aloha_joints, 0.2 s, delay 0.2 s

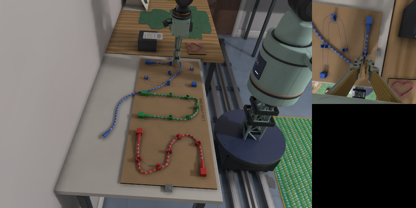R joints -1 41 133 -1 6 3, 586 4 42, 0 0 -100, -2 -100 0, 6. Torso joints 162. Camera 677 1101 757, 0 -72 -70, -100 -4 4
[-0.009, 0.717, 2.315, -0.021, 0.112, 0.049, 0.03, 0.162]

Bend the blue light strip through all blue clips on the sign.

[-0.005, 0.749, 2.321, 0.012, 0.069, -0.004, 0.11, 0.162]
